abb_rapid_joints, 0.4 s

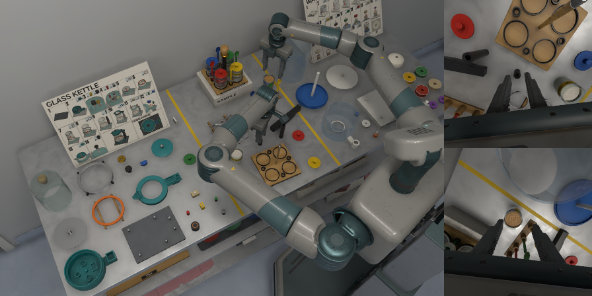R joints 87 30 -83 62 -94 95 -70, 762 -279 893, -2 1 -100, -98 -20 1, 66. L joints 88 12 -95 93 -92 85 -79, 585 -31 840, 0 0 -100, -34 94 0, 31. Torso joints 632. Base. Camera 12 711 2291, 38 -35 -86, -68 -73 0
T_ROB_R: MoveAbsJ [87.4,30.3,-82.7,62.2,-94.3,94.6,-70.1], vmax, fine, tool0;
T_ROB_R: g_MoveTo 65.8;
T_ROB_L: MoveAbsJ [88.5,11.9,-94.9,92.9,-92.1,84.8,-79.1], vmax, fine, tool0;
T_ROB_L: g_MoveTo 30.7;
Set_torso [632.2];
Set_base [0.0,0.0,0.0];

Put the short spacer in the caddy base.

T_ROB_R: MoveAbsJ [86.4,28.6,-82.8,59.0,-95.3,92.7,-68.7], vmax, fine, tool0;
Set_base [0.0,-0.2,0.0];
